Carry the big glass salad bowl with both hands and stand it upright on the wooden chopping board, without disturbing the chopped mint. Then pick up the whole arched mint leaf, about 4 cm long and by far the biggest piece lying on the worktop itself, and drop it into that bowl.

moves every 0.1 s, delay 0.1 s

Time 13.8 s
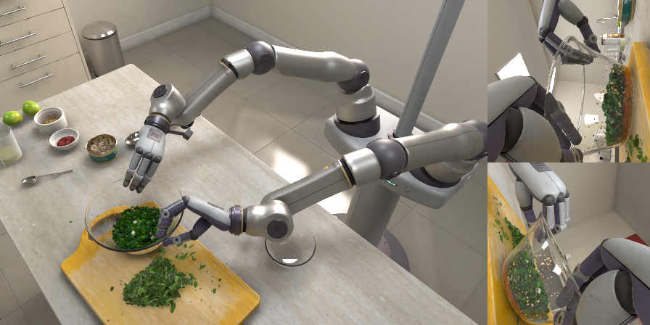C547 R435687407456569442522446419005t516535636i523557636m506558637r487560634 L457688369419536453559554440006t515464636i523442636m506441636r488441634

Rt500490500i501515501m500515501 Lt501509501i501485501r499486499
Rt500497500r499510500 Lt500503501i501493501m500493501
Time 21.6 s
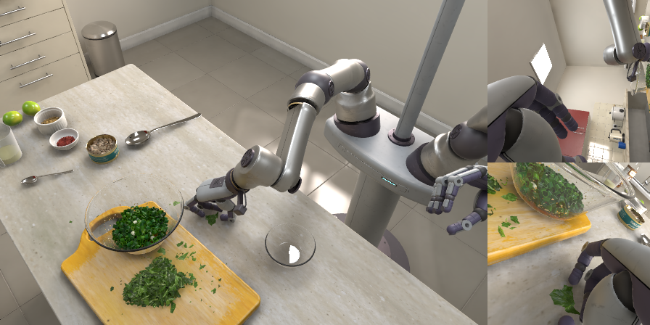C547 R481713402501600500405501531017t517524615i526579614m506536599r489530588 L591646351425535444565554447032t516473637i525424638m505425638r486423633

hold
hold
R500501500t500500499
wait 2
Rt500502499i500497500
R500501500t500504498i500495500
Ri500495500
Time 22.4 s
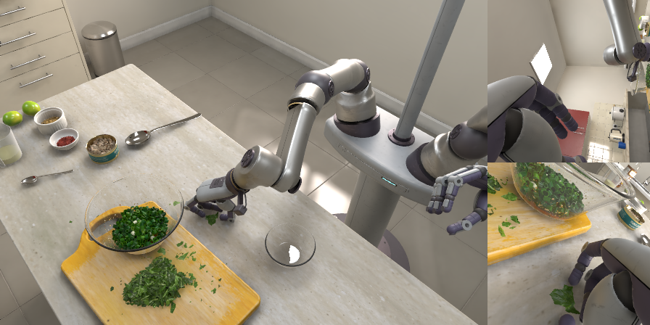C547 R481713402501600500405501531016t517525614i526578614m506536599r489530588 L591646351425535444565554447032t516473637i525424638m505425638r486423633

R500501500t500504499i500495500
Rt500505500i500495500
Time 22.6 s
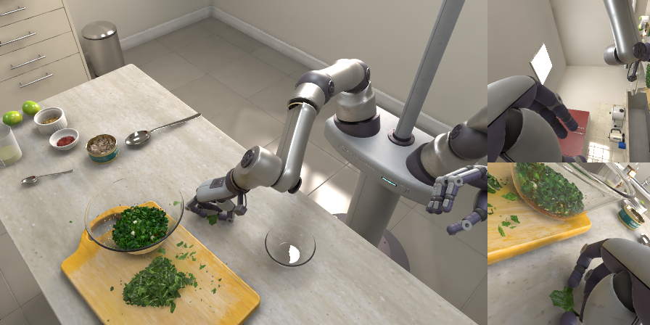C547 R481713402500600500405500531010t517528613i525574614m505536599r489530588 L591646351425535444565554447032t516473637i525424638m505425638r486423633

R500501500t500499500i500499500
Rt500501499i500499499m500499498r500500498
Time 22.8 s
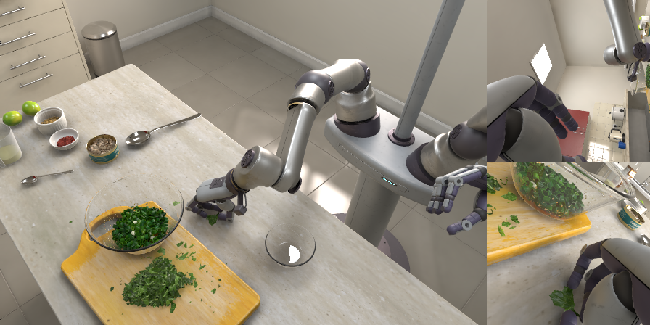C547 R481713402500600500405500531008t517529613i525572614m505536599r489530588 L591646351425535444565554447032t516473637i525424638m506425638r486423633

R500502500t500502499i500498499m500498495r500498495
Ri500498499m500498495
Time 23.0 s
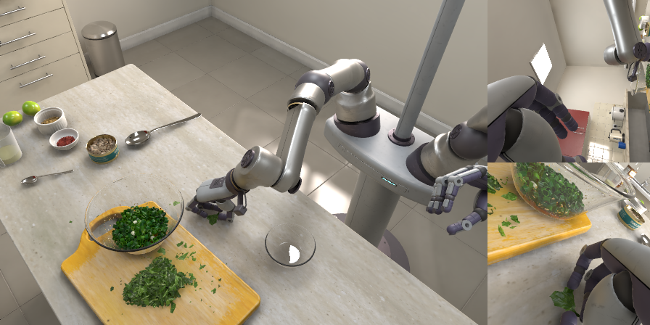C547 R481713402500600500405500531008t517529613i525572614m506536598r489530587 L591646351425535444565554447032t516473637i525424638m506425638r486423633

Rt501503499i500497499m500498495r500499495
Rm500498495r500499495
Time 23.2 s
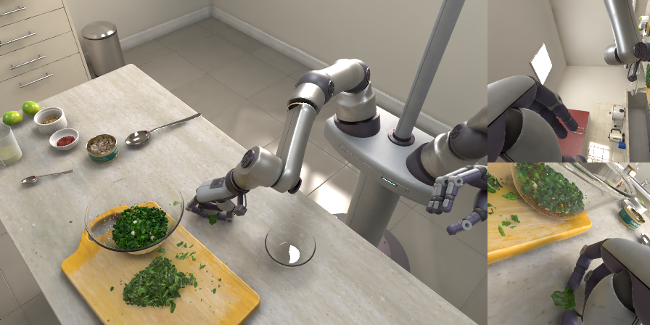C547 R481714402500600500405500531007t517530613i525571613m505535595r489529584 L591646351425535444565554447032t516473637i525424638m506425638r486423633

Rm500498495r500499495
R500502500t500503499m500498495r500499495
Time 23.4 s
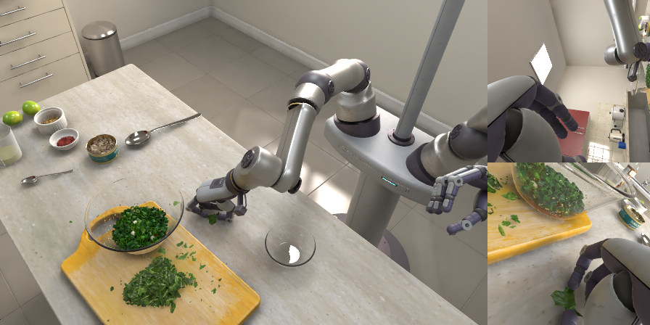C547 R481714402500600500405500531005t518530613i525571613m506533591r489528581 L591646351425535444565554447032t516473637i525424638m506425638r486423633

Rm500499495r500499495
hold
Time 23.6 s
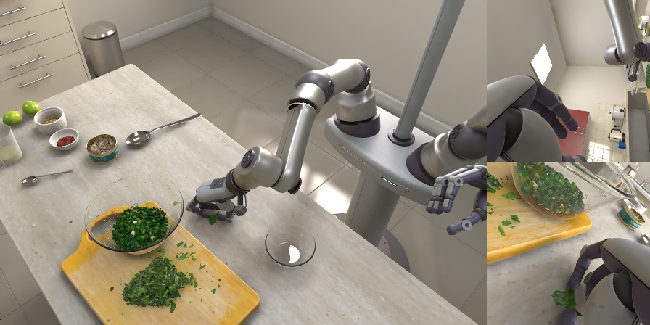C547 R481714402500600500405500531004t518531612i525571613m506532588r489528578 L591646351425535444565554447032t516473637i525424638m506425638r486423633

R500501500m500500496r500500496
hold
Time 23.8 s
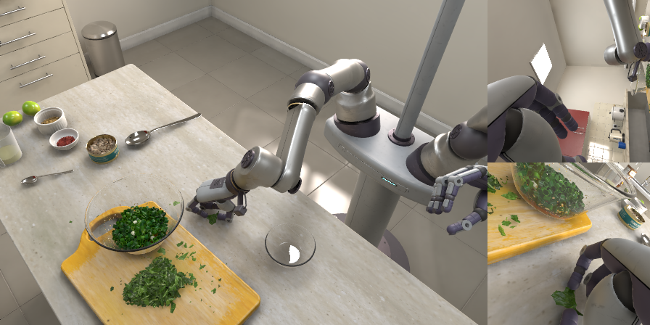C547 R481714402500600500405500531004t517531612i525571613m505532585r489527575 L591646351425535444565554447032t516473637i525424638m506425638r486423633

hold
R500496500
R501491501
